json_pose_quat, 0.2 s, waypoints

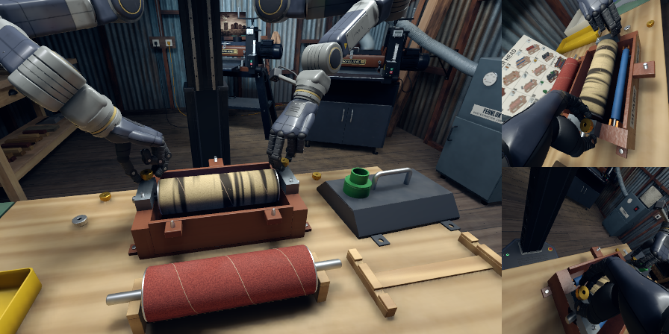R 422 -144 118, 0 -1 -100, -60 80 0, 26, tips 15 26 124, 24 68 125, 6 68 126, -10 42 60, -22 41 55. L 416 157 118, -1 1 -100, -67 74 1, 29, tips 15 -25 125, 24 -68 126, 6 -69 126, -10 -41 57, -22 -41 51. Base. Camera 931 -14 397, -86 16 -48, 18 98 0
{"right": {"position": [0.422, -0.144, 0.118], "rotation": [0.003, 0.314, -0.949, 0.004], "gripper": 0.026, "thumb": [0.015, 0.026, 0.124], "index": [0.024, 0.068, 0.125], "middle": [0.006, 0.068, 0.126], "ring": [-0.010, 0.042, 0.060], "little": [-0.022, 0.041, 0.055]}, "left": {"position": [0.416, 0.157, 0.118], "rotation": [0.002, 0.361, -0.933, -0.004], "gripper": 0.029, "thumb": [0.015, -0.025, 0.125], "index": [0.024, -0.068, 0.126], "middle": [0.006, -0.069, 0.126], "ring": [-0.010, -0.041, 0.057], "little": [-0.022, -0.041, 0.051]}, "base": [0.000, 0.000, 0.000]}

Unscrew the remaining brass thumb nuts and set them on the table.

{"right": {"position": [0.422, -0.145, 0.119], "rotation": [0.001, 0.221, -0.975, 0.004], "gripper": 0.027, "ring": [-0.010, 0.039, 0.063], "little": [-0.021, 0.039, 0.058]}, "left": {"position": [0.418, 0.157, 0.118], "rotation": [0.000, 0.270, -0.963, -0.001], "thumb": [0.015, -0.024, 0.125], "middle": [0.006, -0.068, 0.126], "ring": [-0.010, -0.040, 0.059], "little": [-0.022, -0.040, 0.056]}}
